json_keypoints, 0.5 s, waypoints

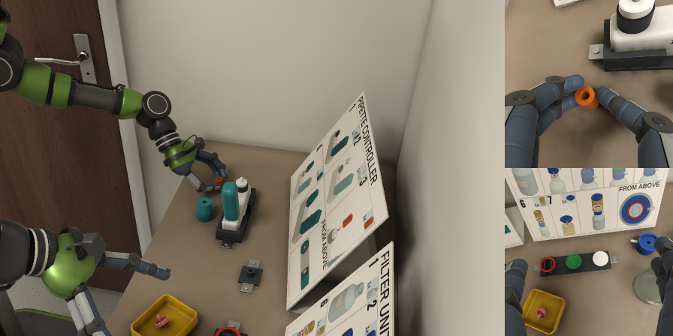R 557 -221 245, 76 0 -65, 0 -100 0, 126, tips 0 -75 146, 12 74 147, -12 74 147. L 487 344 26, 72 22 -66, 4 -96 -28, 13, tips 0 15 145, 12 -13 145, -12 -17 147. Base. Camera 809 -611 828, -19 77 -60, 97 25 1
{"right": {"points": [465.6, -220.8, 323.1, 557.0, -147.6, 245.5, 557.0, -293.7, 245.3], "thumb": [0.0, -74.9, 145.6], "index": [11.5, 73.7, 146.7], "middle": [-11.5, 73.7, 146.7]}, "left": {"points": [400.7, 317.3, 105.0, 487.6, 328.5, 21.3, 486.2, 360.0, 30.6], "thumb": [0.0, 14.9, 144.6], "index": [11.5, -13.5, 145.4], "middle": [-11.5, -16.7, 146.5]}, "base": [0.0, 0.0, 0.000]}

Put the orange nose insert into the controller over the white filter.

{"right": {"points": [465.6, -220.7, 323.1, 557.0, -147.5, 245.5, 557.0, -293.6, 245.3], "index": [11.5, 73.6, 146.8], "middle": [-11.5, 73.6, 146.8]}, "left": {"points": [402.6, 308.4, 141.4, 490.0, 324.3, 60.1, 489.5, 343.6, 65.8], "thumb": [0.0, 11.8, 143.6], "index": [11.5, -12.0, 145.4], "middle": [-11.5, -12.1, 145.4]}}
